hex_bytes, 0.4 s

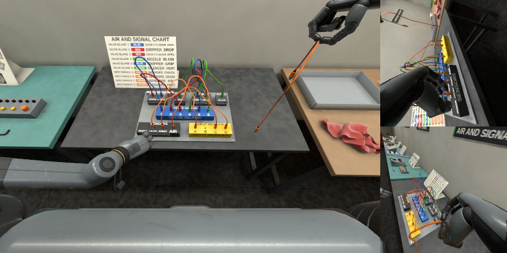R 353 224 423, -28 94 -19, -58 0 82, 0, tips 17 37 108, 24 51 109, 6 45 63, -14 42 56. L -210 578 288, -28 73 62, -89 5 -45, 25, tips 17 -26 123, 25 -67 125, 6 -67 125, -14 -68 121. Base. Head 0 57. Camera 715, 0 84 54, 100 0 0

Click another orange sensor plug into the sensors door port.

800800800800800800FFF800800800800800800800800800800800800800800800800800800BDA800800800800800800800800800800800800800800800800800
